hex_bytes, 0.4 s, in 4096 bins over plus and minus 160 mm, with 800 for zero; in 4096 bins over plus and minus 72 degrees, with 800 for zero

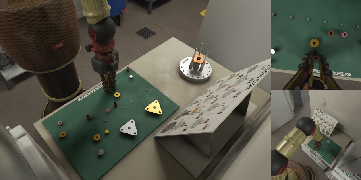R -95 629 517, -1 100 0, -60 0 -80, 11. Base. Camera 666, 2 78 63, 100 -2 0

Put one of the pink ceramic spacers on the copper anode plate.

93866359380C803843FF8800800800
